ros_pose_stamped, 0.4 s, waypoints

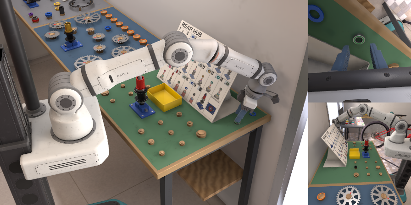R 714 -19 39, -30 16 -94, -47 -88 0, 40. Camera 106 -1068 1023, 19 77 -61, 97 -26 -3
pose: {position: {x: 0.7141, y: -0.0191, z: 0.0395}, orientation: {x: -0.956, y: 0.238, z: 0.167, w: 0.042}}
gripper: {position: 0.0400}

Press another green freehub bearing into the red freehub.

pose: {position: {x: 0.7131, y: -0.0180, z: 0.0174}, orientation: {x: -0.956, y: 0.238, z: 0.167, w: 0.042}}
